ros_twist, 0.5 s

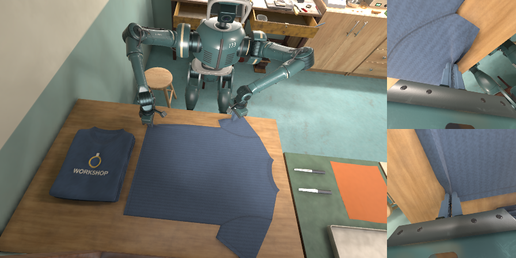R 505 -348 814, 1 0 -100, 100 -2 1, 4. L 410 120 815, 0 0 -100, -86 -51 0, 4. Base. Camera 1053 -141 1663, -54 3 -84, -5 100 7

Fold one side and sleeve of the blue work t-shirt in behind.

right_twist: {linear: {x: -0.029, y: 0.001, z: 0.024}, angular: {x: -0.02, y: 0.01, z: 0.00}}
right_gripper: {position: 0.000}
left_twist: {linear: {x: -0.027, y: 0.002, z: 0.025}, angular: {x: 0.01, y: 0.01, z: -0.02}}
left_gripper: {position: 0.003}
cmd_vel: {linear: {x: 0.000, y: 0.000}, angular: {z: 0.000}}
